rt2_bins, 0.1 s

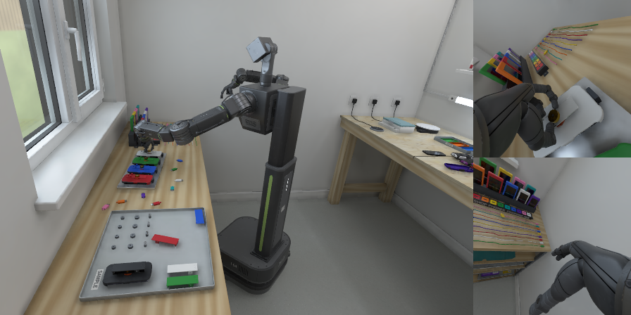R 482 -266 1082, 0 -1 -100, 100 0 0, 81, tips 13 -11 103, 20 90 104, 5 89 105, -8 34 55, -18 33 50. L 562 373 843, -1 0 -100, -68 73 1, 7, tips 3 -25 91, 26 -51 92, 5 -38 60, -9 -34 54, -18 -34 48. Base. Camera -651 1342 1525, 48 -77 -42, -82 -56 8

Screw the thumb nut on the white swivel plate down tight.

0 128 128 128 128 128 128 2 128 128 128 128 128 128 128 128 128 128 128 128 128 128 128 128 128 128 128 128 128 218 132 129 128 125 127 128 128 128 128 128 128 128 128 128 128 128 128 128
